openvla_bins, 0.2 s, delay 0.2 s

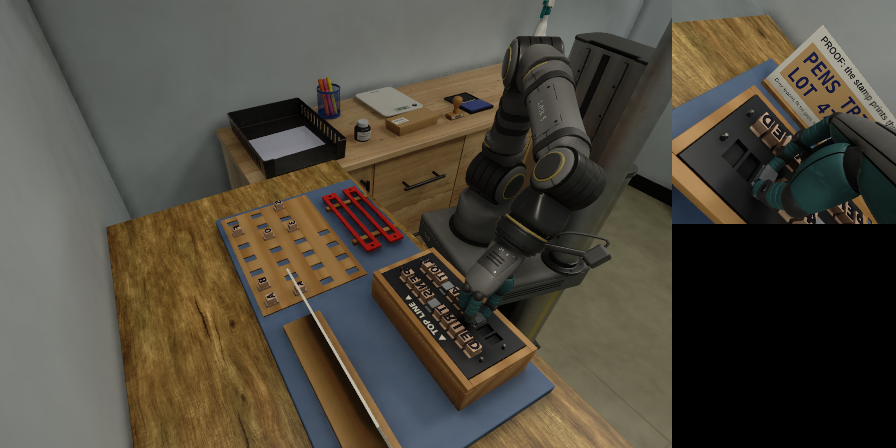R 202 128 545, 2 75 66, -87 34 -35, 0, tips 19 27 104, 18 52 105, 5 28 69. Base. Camera 550, -1 -76 -65

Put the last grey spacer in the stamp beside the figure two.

128 128 128 128 128 128 66 127 128 129 128 127 129 128 128 128 128 128 128
